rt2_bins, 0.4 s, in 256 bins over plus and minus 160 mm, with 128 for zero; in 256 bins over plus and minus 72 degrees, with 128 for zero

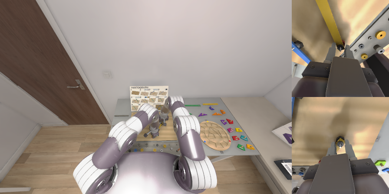R 495 -172 42, 0 0 -100, 18 -98 0, 30. L 368 -76 41, 1 0 -100, -91 -40 -1, 30. Base. Camera 23 -3 955, 67 -1 -74, -2 -100 0

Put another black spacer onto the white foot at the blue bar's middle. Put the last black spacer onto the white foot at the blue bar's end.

0 99 136 157 127 128 140 173 111 156 156 127 128 147 173 128 128 128
